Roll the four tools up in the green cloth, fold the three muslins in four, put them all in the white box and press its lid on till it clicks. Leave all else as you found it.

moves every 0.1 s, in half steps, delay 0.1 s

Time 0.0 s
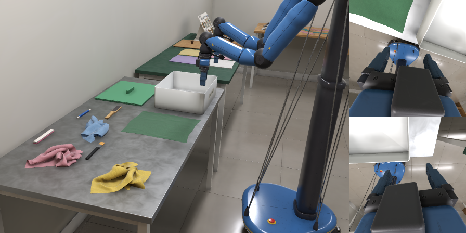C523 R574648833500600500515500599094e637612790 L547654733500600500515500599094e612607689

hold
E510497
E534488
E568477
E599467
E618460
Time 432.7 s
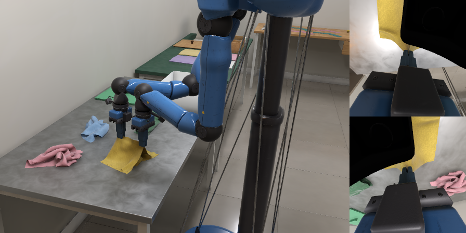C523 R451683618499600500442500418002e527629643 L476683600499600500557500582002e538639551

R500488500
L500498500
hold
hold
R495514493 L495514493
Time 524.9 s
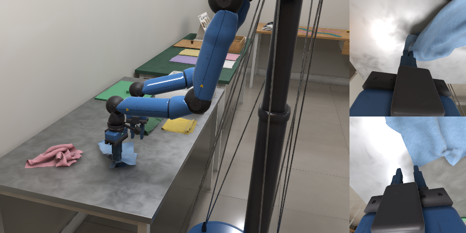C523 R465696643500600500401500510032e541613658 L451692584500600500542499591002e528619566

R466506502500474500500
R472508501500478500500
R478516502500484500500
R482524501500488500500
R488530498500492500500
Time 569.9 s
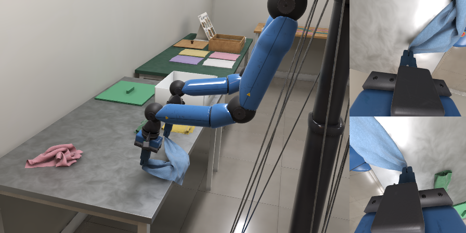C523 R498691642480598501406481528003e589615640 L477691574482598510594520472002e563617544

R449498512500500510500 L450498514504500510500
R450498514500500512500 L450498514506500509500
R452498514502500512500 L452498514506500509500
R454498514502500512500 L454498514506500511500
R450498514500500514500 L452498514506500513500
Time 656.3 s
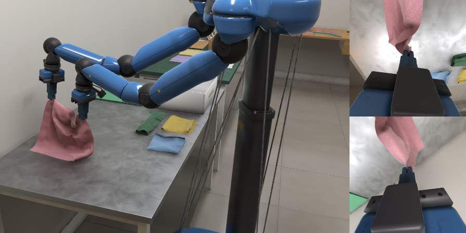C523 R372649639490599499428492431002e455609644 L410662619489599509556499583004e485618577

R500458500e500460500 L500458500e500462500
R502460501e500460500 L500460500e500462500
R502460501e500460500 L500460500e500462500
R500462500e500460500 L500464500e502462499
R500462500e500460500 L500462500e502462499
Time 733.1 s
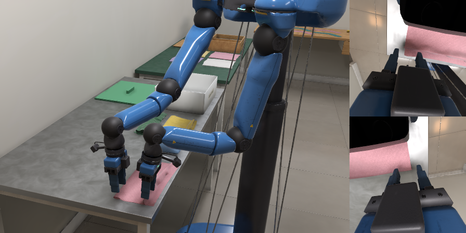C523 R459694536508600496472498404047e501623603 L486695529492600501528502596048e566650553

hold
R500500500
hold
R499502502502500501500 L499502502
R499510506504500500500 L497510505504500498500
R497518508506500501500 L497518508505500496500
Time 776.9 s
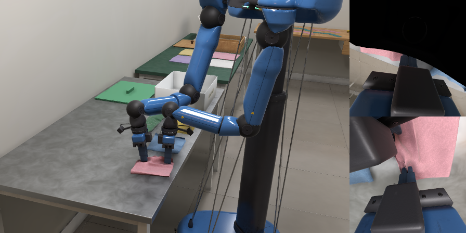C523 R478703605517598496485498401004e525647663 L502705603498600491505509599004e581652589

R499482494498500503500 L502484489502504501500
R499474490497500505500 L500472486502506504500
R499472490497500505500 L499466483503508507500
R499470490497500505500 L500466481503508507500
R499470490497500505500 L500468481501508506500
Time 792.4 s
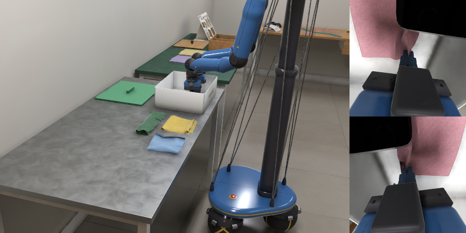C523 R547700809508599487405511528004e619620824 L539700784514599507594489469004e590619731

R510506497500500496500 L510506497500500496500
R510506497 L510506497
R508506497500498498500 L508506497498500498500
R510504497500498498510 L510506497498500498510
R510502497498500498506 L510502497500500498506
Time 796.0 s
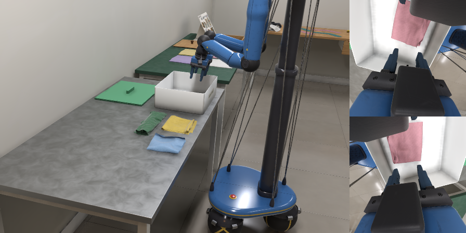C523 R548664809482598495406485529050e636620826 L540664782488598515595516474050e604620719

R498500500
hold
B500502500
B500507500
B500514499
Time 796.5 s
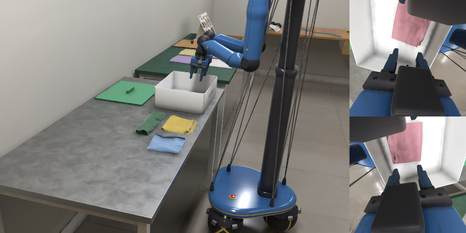C523 R548664809483598495406485529050e635620826 L540664782488598514595516474050e604620719

B499521498
B499528498
B499534498
B500540498
B499545497
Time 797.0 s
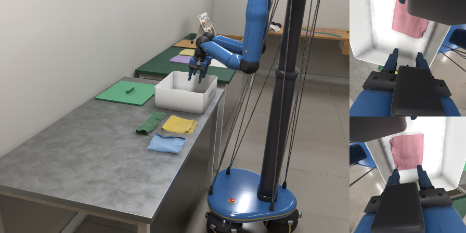C523 R545665797483598495406485530050e633620813 L537664771488598514595516473050e600620707

B499548497
B499551497
B499554496
B499556496
B499557497
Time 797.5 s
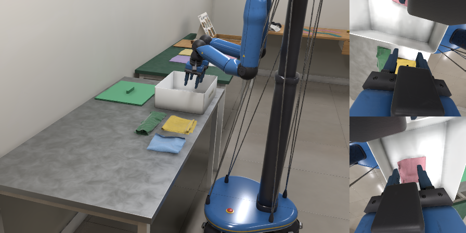C523 R539665772483598495406485531050e627620787 L530664745488598515595516472050e593620681

B499556497
B499555496
B499552496
B499549497
B499545497
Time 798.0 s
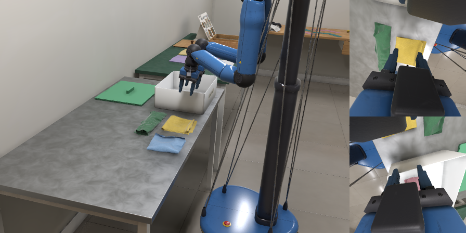C523 R531664743483598496407485532050e619620757 L522664716488598515594516471050e584620651

B499541497
B499535498
B500528499
B500522499
B500515499
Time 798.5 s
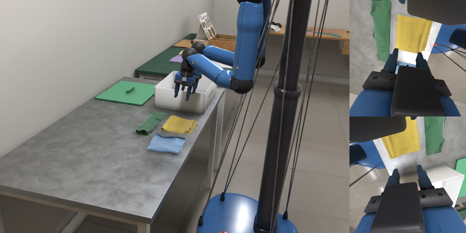C523 R526664723482598496407485533050e614620736 L517664696488598515594516470050e578620631

B499508499
hold
hold
hold
hold
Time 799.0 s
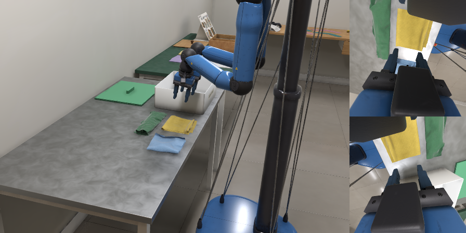C523 R525664719482598496407485534050e613620732 L516664693488598515594516470050e577620627

hold
hold
R507518495500498498500 L509518492498498498500
R515538491501494496500 L518538489497496496500
R518552489501492496500 L524552486495494497500
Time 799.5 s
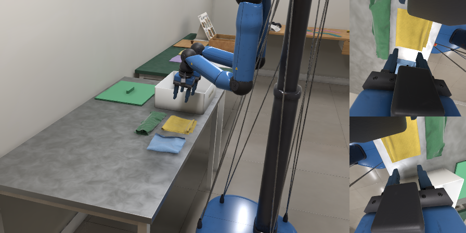C523 R525666719483598496407485533050e614620732 L516666692489598514594515470050e577620626

R520560486501492496503 L526560484495494497500
R520564485501494494500 L527566481495494495500
R520566485501494494500 L528566483495494495503
R516564487501494496500 L522564486495494497500
R513558492502494498500 L516558489496496499500
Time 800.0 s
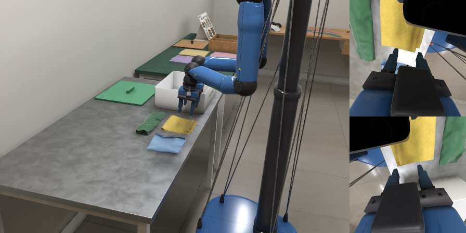C523 R531683715489599496404490526053e616620733 L524683688492599509596510475050e581620623

R509550494502496498500 L513550494496498499500
R508544497504500497500 L510544496498498500503
R506540499 L506540499498500500500
R504536499502498500500 L506538497
R502532500 L502532500498500500500
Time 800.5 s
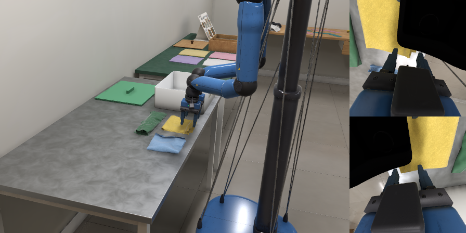C523 R533697714491600499403492524053e614620733 L527697686493600506597508477053e580620623

R502526500 L502526500
R502520500 L500520500
R500516500 L500516500
R500510500 L500508500
hold
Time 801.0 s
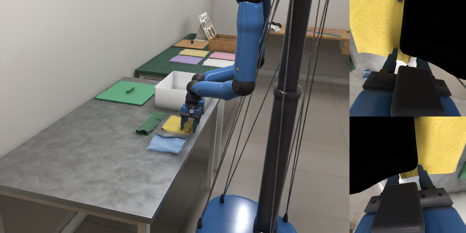C523 R534704714491600499403492523053e612620733 L527704686493600505597508477053e579620624

L500500500
hold
hold
hold
R500500500 L500502500
R500502500 L500504500
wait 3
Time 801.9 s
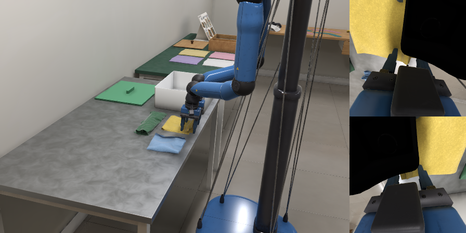C523 R534705714491600499403492523053e612620733 L527705686493600504597508477053e579620625

R500504500500500500492 L500504500500498500492
hold
hold
hold
R496502501500500500500
hold
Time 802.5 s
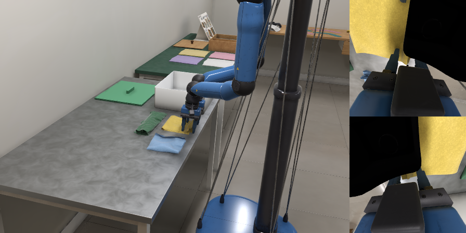C523 R534705714492600499403492523045e612620733 L527705686493600504597508478045e579620625

hold
hold
R496502501500500502492 L498504500500500502492
hold
hold
hold
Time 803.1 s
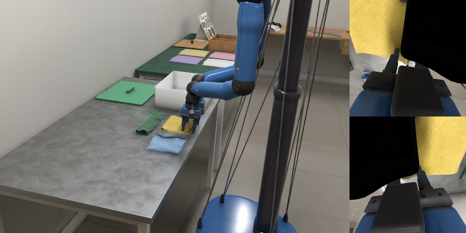C523 R534705714492600499403493523045e612620733 L527705686493600504597508478045e579620625

hold
hold
R498502500500500500492 L500504500502500500492
hold
hold
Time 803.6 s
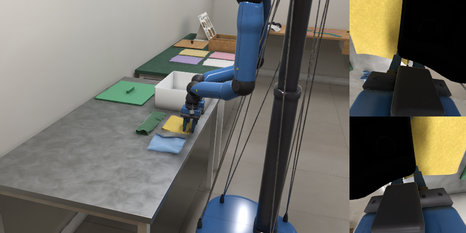C523 R534705714492600499403493523030e611620733 L527705686493600504597508478030e579620625

hold
R498502500500500502493 L498504500500502500493
hold
L498504500500500500497
R500502500500500500497
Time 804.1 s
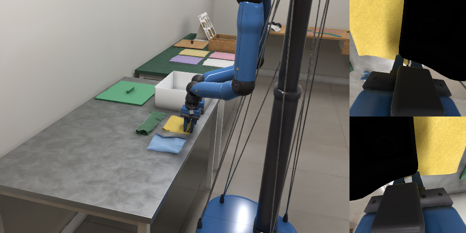C523 R534705714492600500403492523023e612620733 L527705686493600505597507477021e579620625

hold
hold
R498502500500500500495 L500504500500500500494
hold
hold
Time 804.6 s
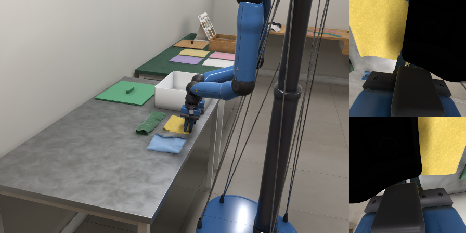C523 R534705714492600500403492523016e611620733 L527705686493600505597508477016e578620625

hold
R500502500500500500493 L502504498500500500493
hold
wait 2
R502504500500500498495 L502504498500500498494
R502504500500500498495 L502504498500500498494
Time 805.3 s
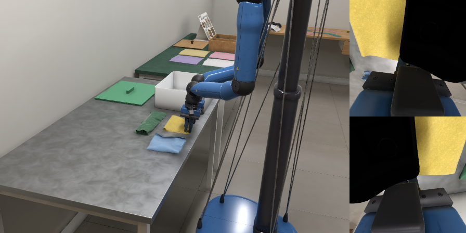C523 R533705714491600500403492523010e612620733 L527705686492600505597508477012e579620625

L502506498
R500504502
hold
R500504502500500500490 L502506498498500500490
hold
hold
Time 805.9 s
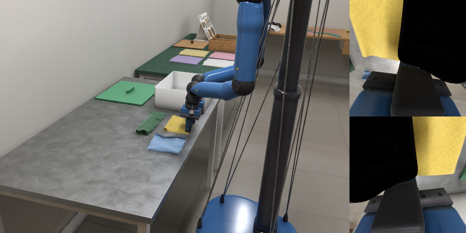C523 R534705714491600500403492523005e611620733 L527705686492600504597509477004e579620625

L502506498500500498500
hold
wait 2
R498494502498502500500 L496496499
R494482503 L492484501502500498500
R491472506498502500500 L488472504504502499500
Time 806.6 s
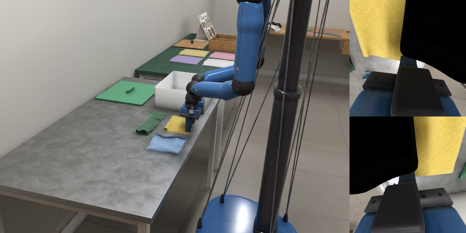C523 R533704714491600499403492524004e612620733 L527704686493600505597508477003e579620625

R489466506496502501500 L487466504
R488464504496502501500 L487464504502502500500
R488464504496502501500 L487464506504502499500
R490472504 L488472504
R492482503 L492484501
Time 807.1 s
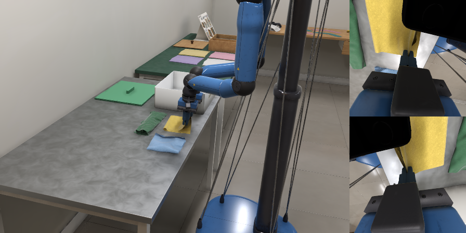C523 R530695715490599496404492525004e613620733 L523695688494599508597508476003e579620625

R496492501500502500500 L496492503
hold
R500500500
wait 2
R498516500500498500500 L496514499500498500500
R496530501500496500500 L490528500500496498500
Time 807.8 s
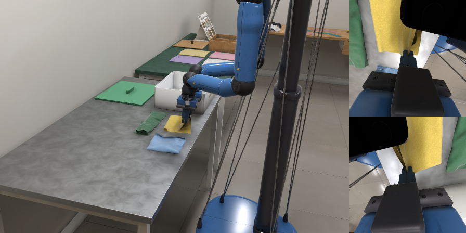C523 R529693715490599496404492526004e612620732 L522693688494599508597508476003e579620625

R494538501500496500500 L488534502498494498500
R494538501498496500500 L488532502496492501500
R496530499498496500500 L490526502496494501500
R498518500500498500500 L496516499498496500510
R500508500 L500506498498496500506
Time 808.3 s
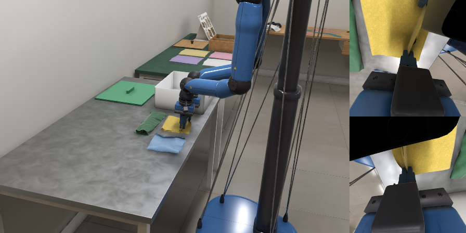C523 R528702715491599494403493523004e609620732 L519702688494600506598507481003e575620629

R502504500 L504502497496496501513
L504500499
L506500499498498502521
L512502498
L516502497500498500515
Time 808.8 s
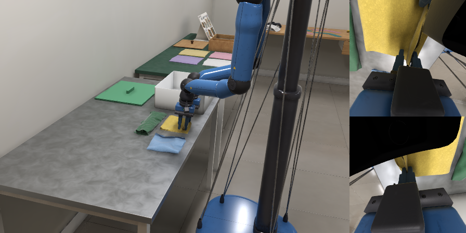C523 R528704715491599495403492522004e608620732 L520703688493600503598507483022e575620629

L518500497500498500500
L520500497500498500514
L517500495
L512500498
hold
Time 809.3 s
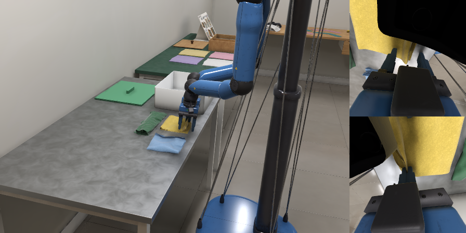C523 R528704715491599495403492522004e608620732 L525703687493600503599508485058e578620626

hold
hold
hold
L494504501498504500497
L486508502498508500494
L485508505498508500500
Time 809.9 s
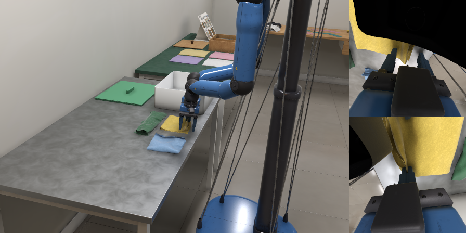C523 R528704715491599495403492522004e608620732 L525703687493600502598508484058e577620626

L487506504498508500500
hold
L498500500
hold
hold
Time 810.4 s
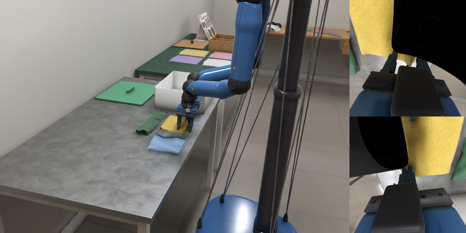C523 R528704715491599494403492522004e608620732 L522705688493600502597508478052e575620629

hold
hold
L500502500
L500504500
L500504500
L500506500
